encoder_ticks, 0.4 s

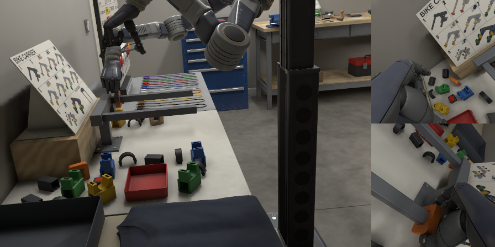R joints 22 64 -72 56 84 -71 -66, 577 -76 165, 8 -11 -99, 1 99 -11, 35, tips 15 12 124, 15 80 125, 6 45 62, -10 43 56, -22 42 51. L joints 60 70 -55 109 57 -98 30, 491 282 388, 0 0 -100, -100 0 0, 72, tips 15 12 123, 15 -106 124, 6 -44 75, -10 -40 66, -21 -39 60. Torso joints 698. Base. Camera 349 1419 560, -2 -94 -34, -100 5 -8
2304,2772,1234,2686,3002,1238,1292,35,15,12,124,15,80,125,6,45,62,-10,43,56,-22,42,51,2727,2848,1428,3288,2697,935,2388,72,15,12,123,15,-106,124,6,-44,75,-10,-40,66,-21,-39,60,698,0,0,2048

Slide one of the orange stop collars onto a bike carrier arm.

2262,2790,1255,2607,3015,1240,1251,20,16,38,120,17,56,121,6,45,62,-10,43,56,-22,42,51,2727,2848,1428,3287,2697,935,2388,72,15,12,123,15,-106,124,7,-43,75,-10,-40,66,-21,-39,60,698,0,0,2048
